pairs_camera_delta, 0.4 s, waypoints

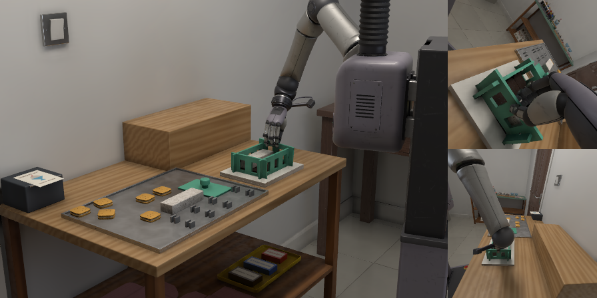R 163 -16 1880, -6 97 24, -43 19 -88, 0, tips 14 35 103, 18 49 105, 5 46 103, -10 59 103. Base. Camera 1421, -1 -95 -30

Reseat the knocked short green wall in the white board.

position x=-3 y=+8 z=+5 rotation rx=-2.2 ry=+0.7 rz=-2.0 thumb thumb_x=+0 thumb_y=+22 thumb_z=-11 index index_x=-1 index_y=-9 index_z=-4 middle middle_x=+0 middle_y=-9 middle_z=-5 ring ring_x=+0 ring_y=+1 ring_z=-1
